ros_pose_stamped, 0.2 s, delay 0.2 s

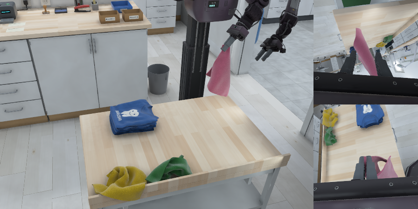R 508 -137 1156, 12 -67 -73, -97 7 -23, 3. L 422 149 1030, 32 -77 -56, 92 11 37, 40. Base. Camera 1659 -819 1713, -79 24 -56, 28 96 2
right_pose: {position: {x: 0.5077, y: -0.1374, z: 1.1564}, orientation: {x: 0.602, y: -0.709, z: 0.317, w: 0.185}}
right_gripper: {position: 0.0028}
left_pose: {position: {x: 0.4217, y: 0.1491, z: 1.0301}, orientation: {x: 0.647, y: 0.600, z: -0.164, w: 0.441}}
left_gripper: {position: 0.0402}
base: {forward: 0.0000, left: 0.0000, turn_left: 0.000}

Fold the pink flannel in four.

right_pose: {position: {x: 0.5135, y: -0.1431, z: 1.1451}, orientation: {x: 0.602, y: -0.709, z: 0.321, w: 0.179}}
right_gripper: {position: 0.0000}
left_pose: {position: {x: 0.4206, y: 0.1505, z: 1.0304}, orientation: {x: 0.647, y: 0.599, z: -0.164, w: 0.442}}
base: {forward: 0.0001, left: -0.0002, turn_left: 0.001}
